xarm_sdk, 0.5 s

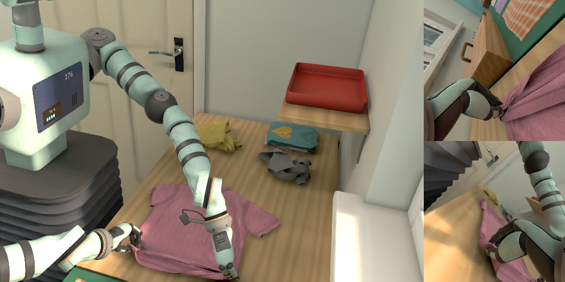R 354 -149 26, 17 30 -94, 24 91 33, 1, tips 13 35 103, 17 48 105, 3 48 104. L 615 -147 25, 30 13 -94, -44 90 -2, 0, tips 12 -31 106, 17 -42 106, 3 -42 106. Base. Camera 719 -689 723, -24 82 -52, 95 30 2
right.set_servo_cartesian([354.4, -148.7, 26.2, 160.5, 4.8, 163.3])
right.set_gripper_position(9)
right.move_thumb(13.2, 34.7, 102.9)
right.move_index(17.1, 48.0, 104.7)
right.move_middle(3.2, 48.2, 104.1)
left.set_servo_cartesian([615.0, -146.6, 25.4, -178.9, 19.3, -153.8])
left.set_gripper_position(0)
left.move_thumb(11.9, -30.8, 105.6)
left.move_index(17.4, -42.4, 105.6)
left.move_middle(3.1, -41.7, 105.9)
base.move(0.0, 0.0, 0.0)

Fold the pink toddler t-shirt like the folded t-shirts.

right.set_servo_cartesian([349.8, -163.7, 21.1, 163.6, 4.9, 163.5])
right.set_gripper_position(194)
right.move_thumb(13.1, 24.0, 104.5)
right.move_index(18.0, 54.4, 105.1)
right.move_middle(3.2, 53.4, 105.4)
left.set_servo_cartesian([617.9, -154.1, 20.7, -176.3, 22.7, -150.9])
left.set_gripper_position(126)
left.move_thumb(12.8, -27.9, 104.2)
left.move_index(17.9, -52.2, 104.4)
left.move_middle(3.2, -50.3, 105.3)
base.move(0.0, -0.1, 0.0)
